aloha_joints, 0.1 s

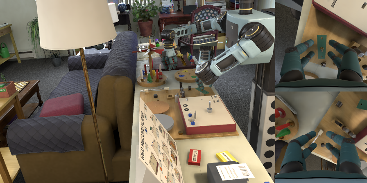R joints 50 65 -56 115 -105 94 99, 422 -281 182, -1 0 -100, -58 81 0, 25, tips 18 -20 131, 19 21 131, -19 20 131, -19 -20 131. L joints 50 -10 -94 96 -129 97 130, 219 -141 93, 0 0 -100, 91 42 0, 37, tips 19 27 131, 19 -26 131, -19 -27 131, -19 26 131. Torso joints 755. Base. Camera 547 1352 772, 6 -91 -42, -100 -2 -10
[0.878, -0.177, -1.635, 1.675, -2.250, 1.700, 2.263, 0.33, 0.019, 0.027, 0.131, 0.019, -0.026, 0.131, -0.019, -0.027, 0.131, -0.019, 0.026, 0.131, 0.878, 1.132, -0.972, 2.011, -1.837, 1.649, 1.733, 0.22, 0.018, -0.020, 0.131, 0.019, 0.021, 0.131, -0.019, 0.020, 0.131, -0.019, -0.020, 0.131, 0.755, 0.000, 0.000, 0.000]

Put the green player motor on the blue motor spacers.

[0.875, -0.173, -1.639, 1.670, -2.252, 1.689, 2.258, 0.33, 0.019, 0.026, 0.131, 0.019, -0.026, 0.131, -0.019, -0.027, 0.131, -0.019, 0.027, 0.131, 0.878, 1.132, -0.972, 2.011, -1.837, 1.649, 1.733, 0.22, 0.018, -0.021, 0.131, 0.019, 0.020, 0.131, -0.019, 0.020, 0.131, -0.019, -0.020, 0.131, 0.755, 0.000, 0.000, 0.000]
